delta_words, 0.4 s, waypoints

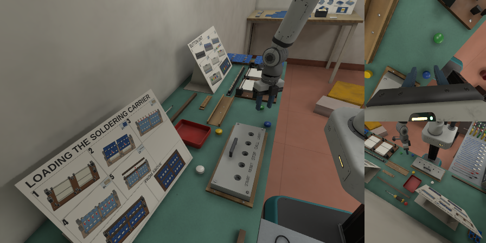R 327 496 724, 0 100 0, 97 1 25, 44. Base. Camera 1370, -4 61 79, 100 6 0

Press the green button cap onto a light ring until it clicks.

R right 13 up 1 away 46 tipaway 1 ccw 26
